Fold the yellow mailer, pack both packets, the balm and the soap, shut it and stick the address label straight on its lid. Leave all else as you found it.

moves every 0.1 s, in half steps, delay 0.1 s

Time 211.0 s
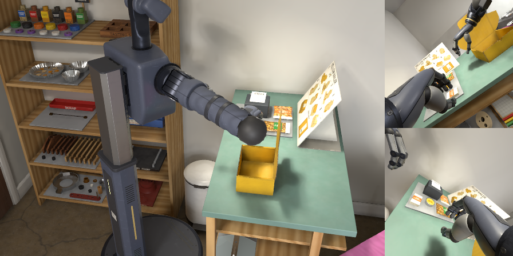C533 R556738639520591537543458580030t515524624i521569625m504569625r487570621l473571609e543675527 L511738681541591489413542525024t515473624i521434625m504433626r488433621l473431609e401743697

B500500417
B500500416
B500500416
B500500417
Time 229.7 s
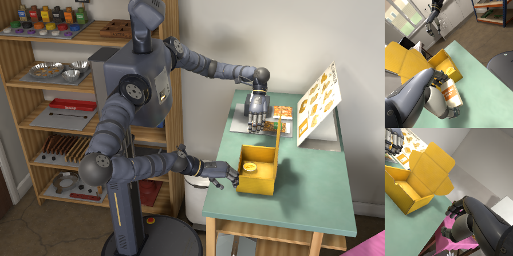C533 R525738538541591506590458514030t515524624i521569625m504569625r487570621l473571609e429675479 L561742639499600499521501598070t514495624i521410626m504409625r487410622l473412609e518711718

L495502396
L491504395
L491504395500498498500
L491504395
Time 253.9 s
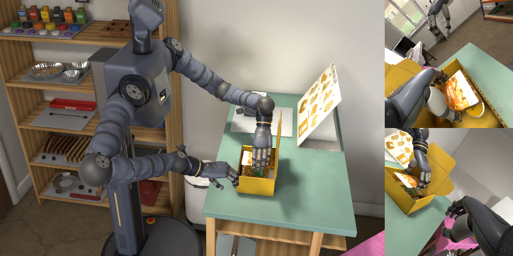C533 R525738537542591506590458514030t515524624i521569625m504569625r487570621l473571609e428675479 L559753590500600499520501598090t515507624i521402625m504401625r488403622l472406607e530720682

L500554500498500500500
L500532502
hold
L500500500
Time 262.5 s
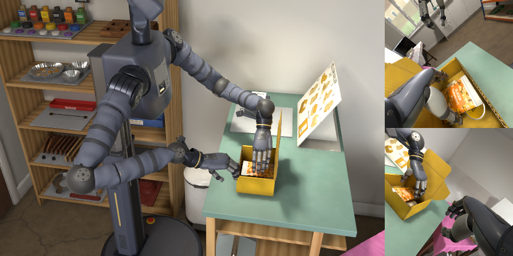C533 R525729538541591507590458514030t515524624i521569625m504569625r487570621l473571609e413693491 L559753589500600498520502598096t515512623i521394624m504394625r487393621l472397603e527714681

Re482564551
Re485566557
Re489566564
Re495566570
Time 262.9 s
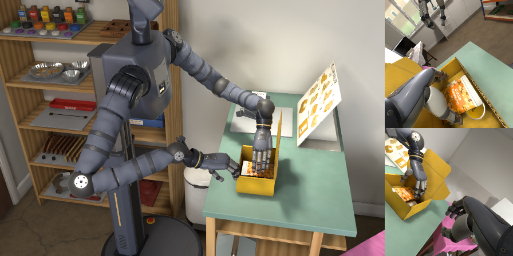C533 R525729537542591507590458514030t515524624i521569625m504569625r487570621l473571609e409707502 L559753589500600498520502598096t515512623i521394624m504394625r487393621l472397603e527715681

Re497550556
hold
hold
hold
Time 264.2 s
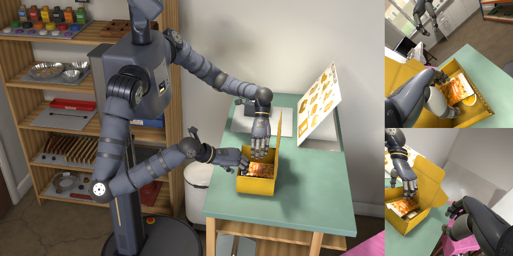C533 R535722541534591524593464504023t516529624i521566625m504567625r487567621l472569609e422719510 L559745602500600499520501598072t515494624i521410625m504405625r487405621l472406608e527712690

R557458517533504514500t500502500i500499500m500499500 L503494614t500485500i500511500m500512500r500512500l500511501
R557460517535504514500t499491502i500503501 L503492612500498502500t500487500i500512500m500512500r500512500l500511500
R557460515535504514500m500502501 L507490606498492504500t500490500i500512500m500512500r500512500l500511500
R559460515533504514500 L514486585494482510500t500492500i500511500m500512500r500512500l500511500
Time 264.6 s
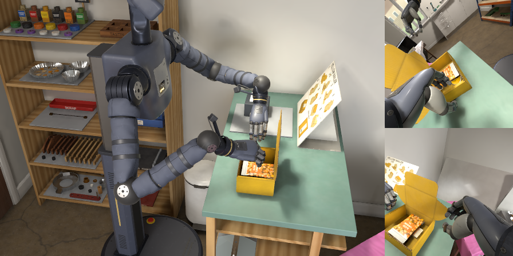C533 R548714545526585546596474494018t515532623i521565625m504566625r487567621l472569609e442721509 L559743627500600498518502598042t515479624i521424626m504420625r488420622l472421609e520708710

R559460515533504514500 L519482559491472514500t500498500i500506500m500511500r500511500l500504500
R557462515533504514500 L521482533491468516500t500497500i500504500m500505500r500505500l500505500
R557464515533504514500 L519482517491466516500t501500500i500501500m500500499r500503500
R557464515533506514500e571492529 L520482507489466516500t501494498i500504499m500500499l500503500
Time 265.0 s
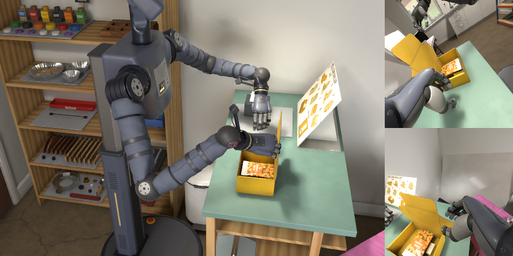C533 R559706549520575564598485487024t515527624i521566625m504566625r487567621l472569609e460720512 L563740638492599491500509600028t515475625i521433626m504432625r488432622l472428609e514703720

R555466519532506511500 L520484503489466516500t500498500i500501500m500502500
R548486536524504509500 L518484501489466516500t500496499i500502499m500502500
R536510550516502507500 L518484499489466516500t500493498i500504499m500502500
R518512535508502502500 L518482497489466516500t500501500i500499500m500501500
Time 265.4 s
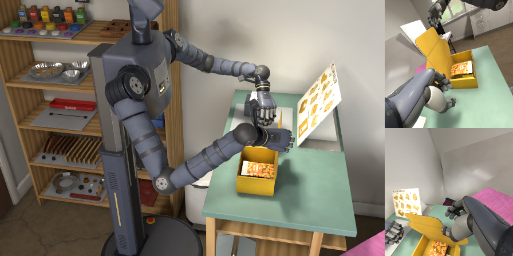C533 R571700556515559579598499482024t515527624i521566625m504566625r487567621l472569609e473718518 L567736638483596479470515594021t515471624i521436625m504433625r488433622l473431609e511703722

R505506512 L518484497489468516500
L516482497489468516500
L516482499489466516500
L518484499489466514500
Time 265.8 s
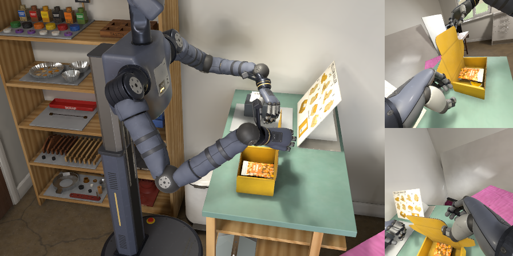C533 R573701559516557580598500481024t515527624i521566625m504566625r487567621l472569609e475719522 L571732637478592466446517582023t515472624i521434625m504433625r488433622l473431609e510703724

L518486499489466514500
L516484499487466515500
L516484499487466515500
L516484497489466516500
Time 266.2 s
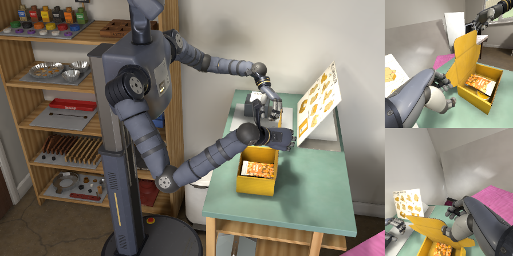C533 R573701559516558580598500481024t515527624i521566625m504566625r487567621l472569609e475719522 L575728636479586453425516564023t515472624i521434625m504434625r488433622l473431609e507704725

L516484497489466516500
L516484499489466516500
L516484499489468516500
L516484497489468516500
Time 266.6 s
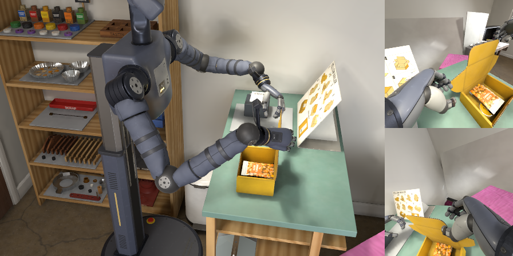C533 R573701559516558580598500481024t515527624i521566625m504566625r487567621l472569609e475719521 L578724635482579441410511542023t515472624i521434625m504434625r488433622l473431609e506704726

L516484497489466516500
L516482497489466516500
L514484497489468514500
L508492498494480508500
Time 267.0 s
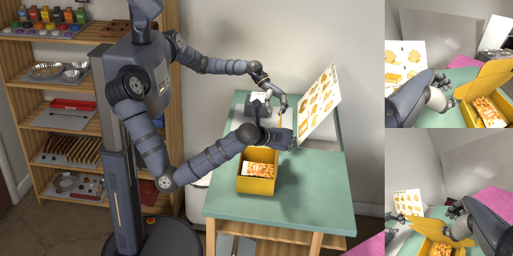C533 R573701559516558580598500481024t515527624i521566625m504566625r487567621l472569609e475719521 L582720634489572432402502518023t515472624i521434625m504434625r488433622l473431609e505706725

hold
hold
L500498500500500500500
hold
R500502502
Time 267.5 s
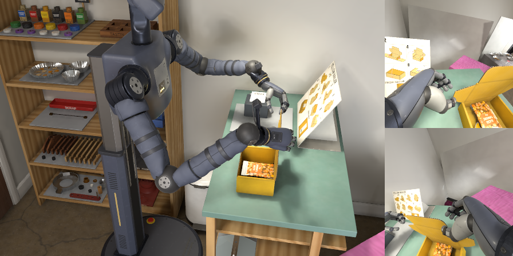C533 R573701559516558580598500481024t515527624i521566625m504566625r487567621l472569609e475719521 L583720634492571430401500511023t515472624i521434625m504434625r488433622l473431609e505707724

R503510512502500502500
R507518526
R509522532502498502500
R507522530500498502500
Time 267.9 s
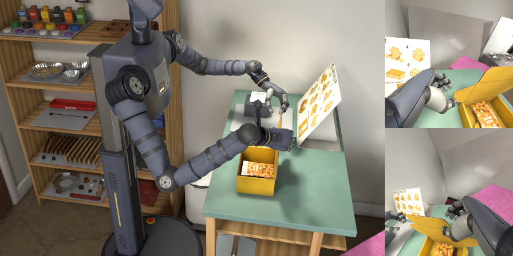C533 R574703563515557581598501481024t515527624i521566625m504566625r487567621l472569609e475720523 L583720634492571430401500512023t515472624i521434625m504434625r488433622l473431609e505707724

R503514518500500502500
hold
hold
hold
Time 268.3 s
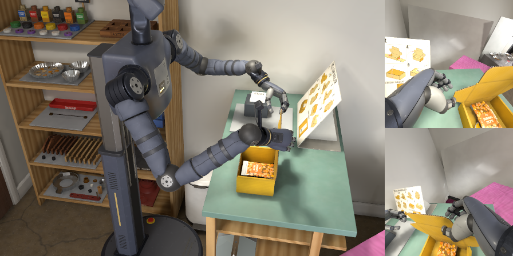C533 R575706566514557581598502482024t515527624i521566625m504566625r487567621l472569609e476721525 L583720634492571430401500512023t515472624i521434625m504434625r488433622l473431609e505707724

Rt500504500i500497500m500496500r500496500l500496500
Rt500505500i500496500m500495500r500495500l500495500
Ri500496500l500495500
Rt500504500i500496500m500495500r500495500l500495500
Rt500503500i500496500m500495500r500495500l500495500
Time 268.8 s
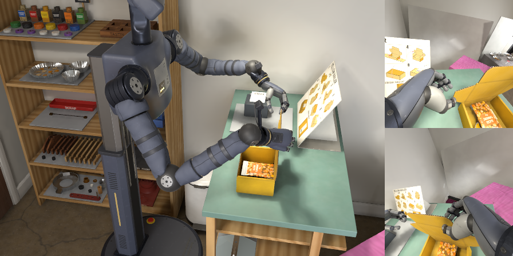C533 R575706566514557581598502482016t515531624i521563625m504562625r487563621l472564609e476721525 L583720634492571430401500512023t515472624i521434625m504434625r488433622l473431609e505707724

Rt500503500i500496500m500495500r500495500l500495500
Rt500504500i500496500m500495500r500495500l500495500
Rt500504500i500496500m500495500r500495500l500495500
Rt500504500i500495500m500495500r500495500l500495500
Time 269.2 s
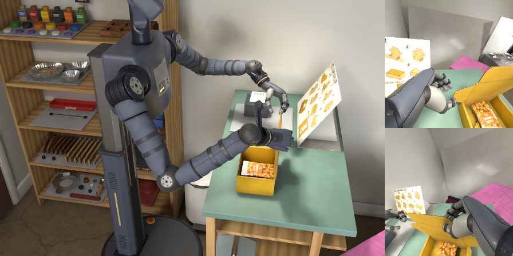C533 R575706566514557581598502482007t515535624i521558625m504556625r487557622l472558609e476721525 L583720634492571430401500512023t515472624i521434625m504434625r488433622l473431609e505707724

Rt500504500i500495500m500496500r500496500
Rt500499500i500495500m500500499
Rt500506498i500498499m500498499l501496500
Rt502517493i499494496m500496497r501497499
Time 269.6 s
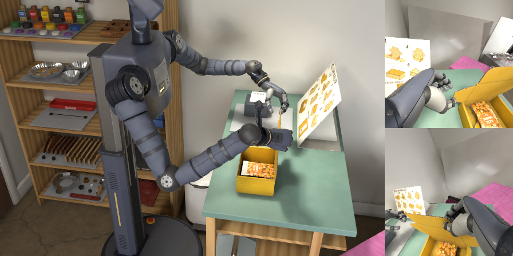C533 R575706566514557581598502482001t515537625i521553626m504553626r487552622l472553609e476721525 L583720634492571430401500512023t515472624i521434625m504434625r488433622l473431609e505707724

Rt503527488i499490494m501493497r501496498
Rt503527487i499488494m501492496
Rt503525489
L498500500
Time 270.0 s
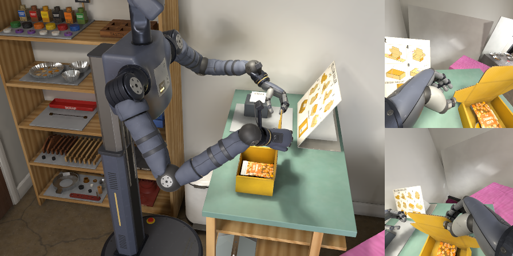C533 R575706566514557581598502482000t515540623i521553624m504552625r487552621l473550609e476721525 L583720634492571430401500512023t515472624i521434625m504434625r488433622l473431609e505707724

hold
hold
R494498502497500484500
R486500503495500470500 L500500500
R482502503494500464500
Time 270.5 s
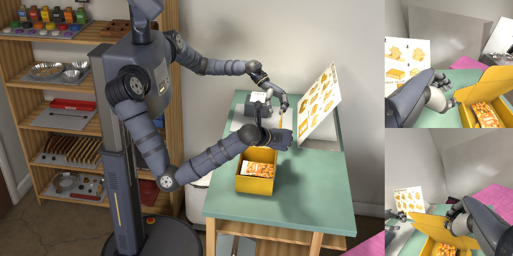C533 R574706566516557580598497482000t516540623i521553625m504552625r488551621l473550609e474722526 L583720634492571430401500512023t515472624i521434625m504434625r488433622l473431609e505707724

R482500503494500462500
R484502503494500462500
R484504503494500462500t501523489i499485493r500499500
R480506503494500462500
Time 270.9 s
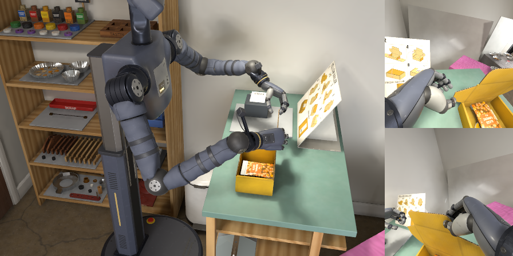C533 R571706567532554577594469483000t517541623i521555625m504552625r488549620l473550609e464728528 L583720634492571430401500512023t515472624i521434625m504434625r488433622l473431609e505707724

R476508503494500462500
R474510505494500462500t500521490i500483492r500499500
R474514505494500462500
R476518503492500464500e457514520
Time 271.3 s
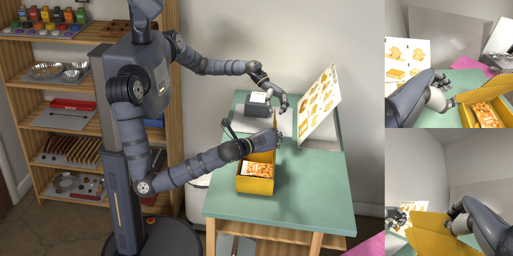C533 R568707568545548575583446485000t517542623i519556625m504551625r488549621l473550609e453732530 L583720634492571430401500512023t515472624i521434625m504434625r488433622l473431609e505707724

R478522503492500464500e464518538
R480526503494500464500t499519491i501480491r500499500e473522559
R482528503494498464500e479520561
R484534503492498464500t496516493i501478491m500493496e486514553
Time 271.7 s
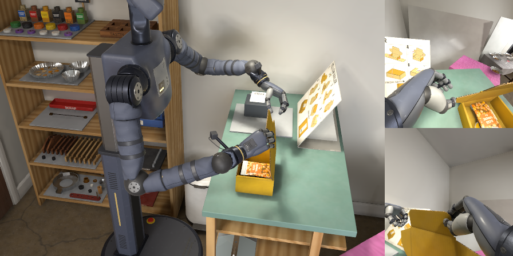C533 R562709569559536572561422488000t519545622i519558626m504551625r488548621l473550609e445735538 L583720634492571430401500512023t515472624i521434625m504434625r488433622l473431609e505707724

R486538501492500462500e490510544
R486542501494500462500t493513494i501477490m500492496r500499499e494508536
R490548502494500464500t498517492i500480493m501493497e503506524
R496550500494500466500e513502519
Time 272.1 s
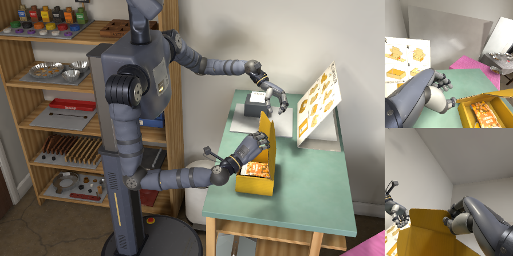C533 R557712569567521571536407493000t521548621i519559626m503553625r488547620l473550609e443738547 L582720634492571430401500512023t515472624i521434625m504434625r488433622l473431609e505707724

R502552498492500466500e527502523
R506550500492500466500e539500524
R506548502494498466500t497518490i500482493m500488494
R508546502494498466500
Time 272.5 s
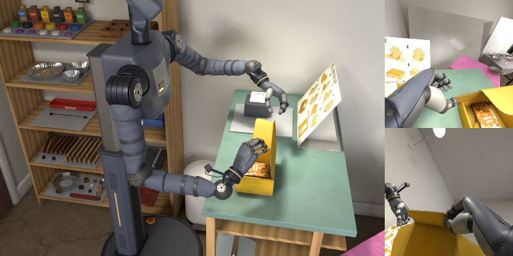C533 R556719569572504569507400499000t521546622i520558627m505557627r486553623l473550609e447738552 L583720634492571430401500512023t515472624i521434625m504434625r488433622l473431609e505707724

R510542500493498470500t499520489i499485493r503491496
R508530500497496484500
R506520502i499487495r503488495
hold
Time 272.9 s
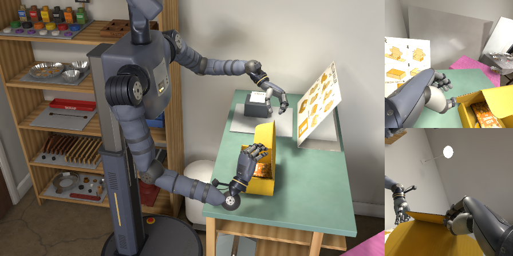C533 R557724569572490569483401503000t519544623i520557626m503559628r486557624l473550609e457737554 L583720634492571430401500512023t515472624i521434625m504434625r488433622l473431609e505707724

hold
R504500502501496522500t500516492i499490496m501489495r502491496
R506488502504496538500t500506498i499497499m500496499r501497499
R506482502508496542500t500499500i499501500m500501500r500501500l500501500
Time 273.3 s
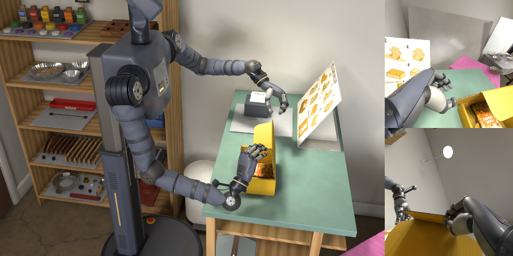C533 R557724569572492569487401503000t519544623i522557626m504559628r487557624l473550609e456737553 L583720634492571430401500512023t515472624i521434625m504434625r488433622l473431609e505707724

R504478504508498542500t500498500i500502500m500502500r500503500l500503500e455504480
R506474504508498542500t500497500i500503500m500503500r500504500l500504500
R506472502508498540500t500496500i500503499m500504499r500505500l500505500
R508472500508498538500t498488501i500509499m500509498r500513500l500516500
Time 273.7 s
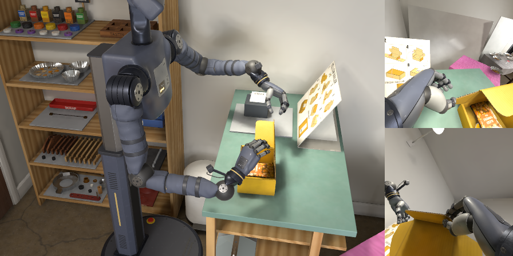C533 R559719569571511570518402497004t520542623i521560626m504562628r487560623l473552609e446738550 L583720634492571430401500512023t515472624i521434625m504434625r488433622l473431609e505707724

R512472499508500538500t497488502i500508499m500506498r501508498
R512472497506500538500t497490501i500507499m500502498r501504498
R508472494506500534500t497495500i500501499r501498499l500504500
R493472480505500526500t498498500i500498500r500498500e488466409
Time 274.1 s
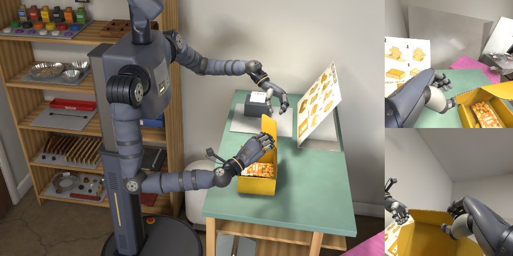C533 R561714569565527571545411492024t517530624i521569625m504568626r487569622l473567609e443735537 L583720634492571430401500512023t515472624i521434625m504434625r488433622l473431609e505707724

R478474463503500518500t499499500i500497500e476464417
R476482451503502518500e474456417
R484494445503504524500
R498502446501504530500
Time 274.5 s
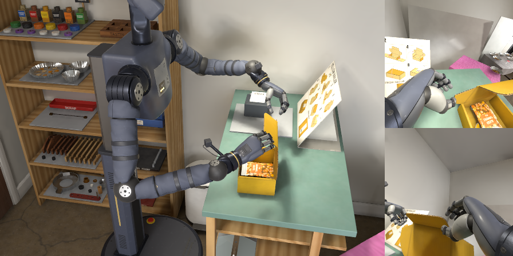C533 R557709562560535572560421489025t515528624i521567625m504567625r487567622l473569609e438727518 L583720634492571430401500512023t515472624i521434625m504434625r488433622l473431609e505707724

R510508448500504536500
R516508451502504538500m500499500
R514510451502506538500
R512510451500506536500
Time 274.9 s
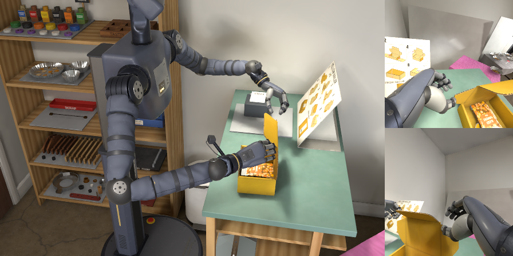C533 R558711551551549571578438486024t515528624i521567625m504567625r487567622l473569609e440707495 L583720634492571430401500512023t515472624i521434625m504434625r488433622l473431609e505707724

R510510450500506536500
R510512452502506536500
R512512451502506536500e529414475
R516514463500506538500e533436487
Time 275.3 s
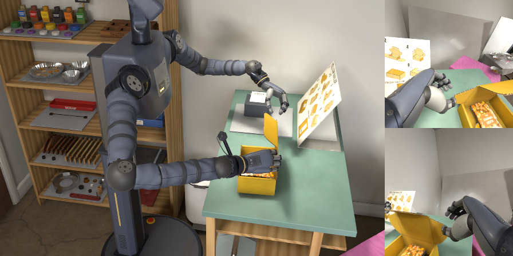C533 R561713540540560570590461481024t515528624i521567625m504566625r487567622l473569609e447681482 L583720634492571430401500512023t515472624i521434625m504434625r488433622l473431609e505707724

R519518477500506538500e540452496
R522524501502506538500e550464502
R527528525502506538500e564480511
R521520527499504528500
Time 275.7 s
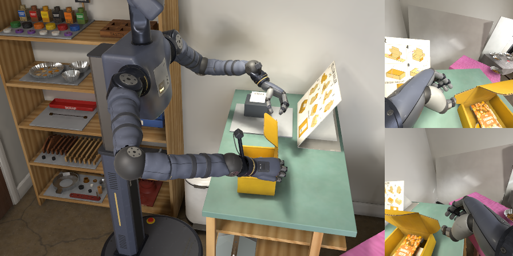C533 R564718535525568569597488477024t515528624i521567625m504566625r487567622l473569609e455670481 L583720634492571430401500512023t515472624i521434625m504434625r488433622l473431609e505707724

R509508512
R500500502500502502500
hold
R498500500500500500500
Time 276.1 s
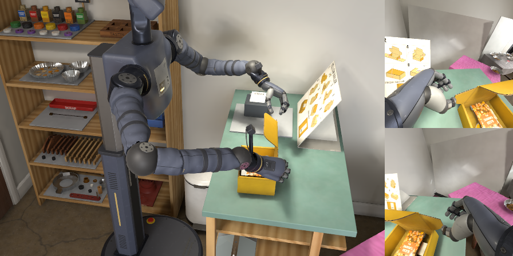C533 R566721539518570569597500475024t515528624i521567625m504566625r487567622l473569609e462669482 L583720634492571430401500512023t515472624i521434625m504434625r488433622l473431609e505707724

hold
hold
R511514517500496500500 L499516486500498500500
R524532535500492500500 L498536464500494500500
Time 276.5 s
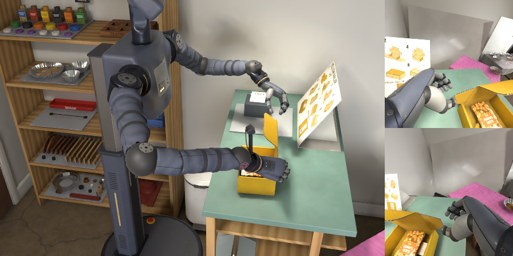C533 R566721539518570569597500475024t515528624i521567625m504566625r487567622l473569609e462669482 L583720634492571430401500512023t515472624i521434625m504434625r488433622l473431609e505707724

R528540541 L498546456500494502500
R518538537 L498542460
R507526526 L499526476
L496508492
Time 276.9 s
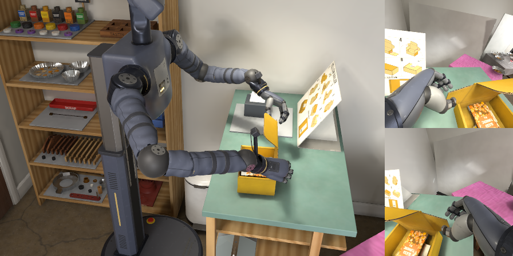C533 R571728546515570569598501478024t515528624i521567625m504566625r487567622l473569609e469673486 L583728626493571429400499508023t515472624i521434625m504434625r488433622l473431609e504714717

hold
hold
hold
hold
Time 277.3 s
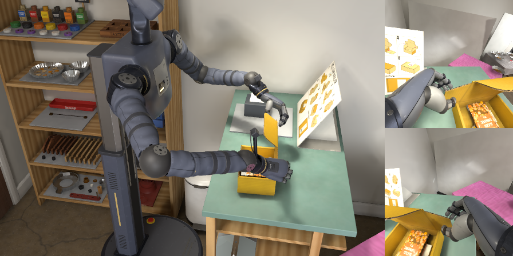C533 R571729548515570569598500478024t515528624i521567625m504566625r487567622l473569609e470674487 L582729625494571429400499508023t515472624i521434625m504434625r488433622l473431609e504714716

L502500500
R502502500 L502500502
hold
hold
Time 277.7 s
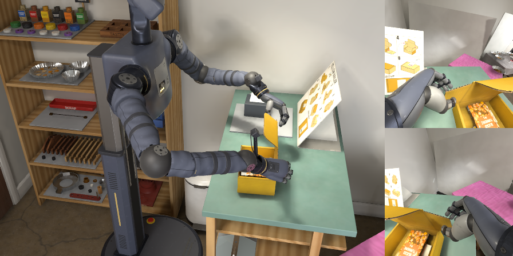C533 R571730548515570569598500478024t515528624i521567625m504566625r487567622l473569609e470674487 L583729625494571429400499508023t515472624i521434625m504434625r488433622l473431609e505714716

Rt500501500m500498500r500498500l500498500 Li500501500m500501500r500502500l500502500
Rt500504500i500497500m500495500r500494500l500495500 Lt500497500i500504500m500504500r500505500l500505500
Rl500495500 Ll500505500
Rt500504500i500497500m500495500r500494500l500494500 Lt500497500i500504500m500504500r500505500l500506500
Rt499503500i500497500m500495500r500494500l500494500 Lt500497500i500504500m500504500r500505500l500506500
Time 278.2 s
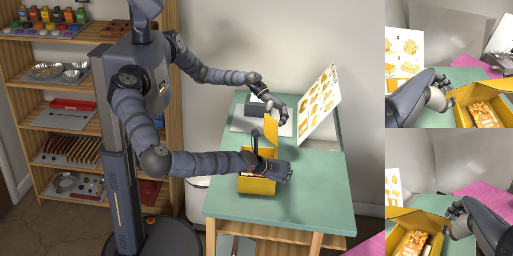C533 R571730548515570569598500478018t516531624i521565625m504562625r487562622l472564609e471674487 L583729625494571429400499508018t515470624i521437625m504437625r488437622l473435609e505714716

Rt499503500i500497500m500495500r500494500l500494500 Li500504500m500504500r500505500l500506500
Rt500503500i500497500m500495500r500494500l500494500 Lt500497500i500504500m500504500r500505500l500506500
Rt500504500i500497500m500495500r500494500l500494500 Lt500497500i500504500m500504500r500505500l500506500
Rt500504500i500497500m500495500 Lt500497500i500504500m500504500r500505500
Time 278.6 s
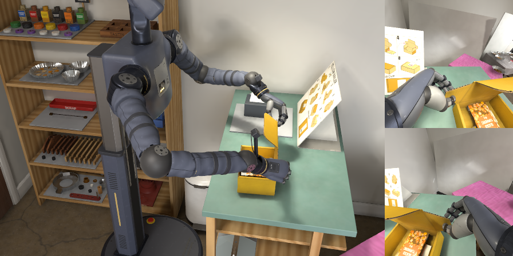C533 R571730548515570569598500478010t515534624i521561625m504557625r487555622l472557610e471674487 L583729625494571429400499508011t515467624i521442625m504441625r488442622l472442610e504714716

Rt500504501i500497501m501495500 Lt500497500i500505500m500504500r500505500
Rt500504500i500496500m501499499 Lt500496500i500505500m500504500
Rt500499500i500495500m500500499 Li500504500m500504500
Ri500494500 Lm500504500
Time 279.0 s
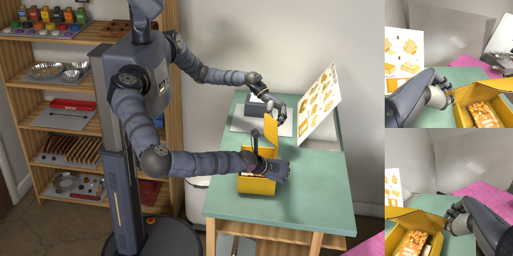C533 R571730548515570569598500478004t515537625i521558626m504553626r487551622l472553610e471674487 L583729625494571429400499508002t515464624i521447626m504446625r487448622l472447610e505714716

Ri500495500 Lt500496499i500503499m500500499r500504500l500503500
Rt500505499i500500499r500498500l500498500 Lt501490497i499505498m500501499
Rt501510497i499498498m501498499r500500499l500500499 Lt501486495i499507497m500502498
Rt501515495i499496497m501496498r500498500l500498500 Lr501503499
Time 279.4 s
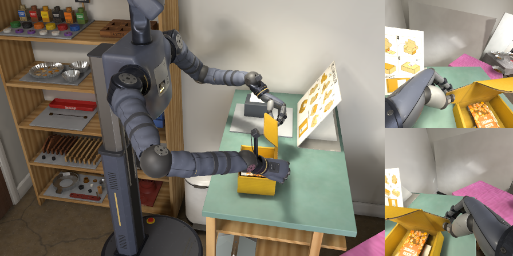C533 R572730548515570569598500478002t515536625i521552625m504554625r487551622l472553610e471674487 L583729625494571429400499508000t515463624i521449626m504447625r487451622l472449610e505714716

Rt501515495i499493497r500499500 Lt501486495i500508497m500504498l500502500
Rt501513496m500495498
hold
hold
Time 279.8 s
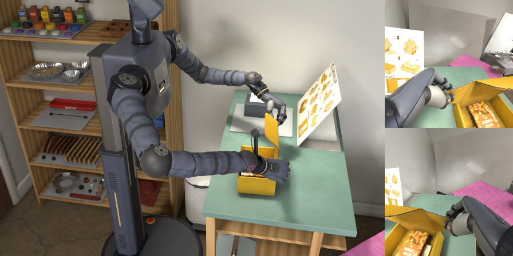C533 R572730548515570569598500478000t515540624i520553624m504554625r487549622l472551610e471674487 L583729625494571430400499508000t516462624i522449626m504447625r488451622l472451610e505714716

hold
hold
L498500498
R498498500
Rm500494497
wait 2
R490500504498510502500 L490500500500490500500
R482502507500518502500 L482500499500480500500
